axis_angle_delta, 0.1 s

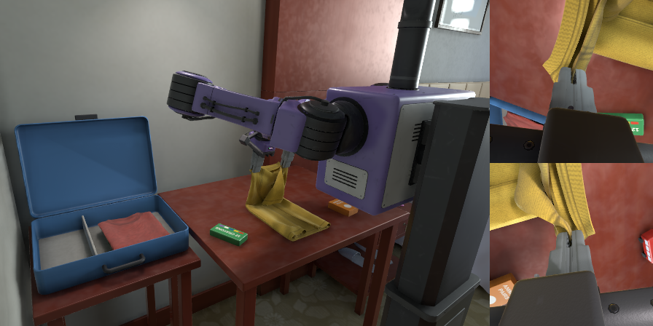R 465 -43 221, 27 0 -96, 96 1 27, 3. L 466 94 226, 27 -1 -96, -96 0 -27, 3. Base. Camera -354 710 587, 78 -54 -32, -56 -83 4

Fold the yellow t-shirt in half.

right position: -3.3 0.0 -0.7; rotation: -0.07 -1.00 0.00 2.5; gripper: 0.0
left position: -3.4 0.0 -0.7; rotation: 0.12 -0.99 0.00 2.5; gripper: 0.0
base: 0.0 0.0 0.0
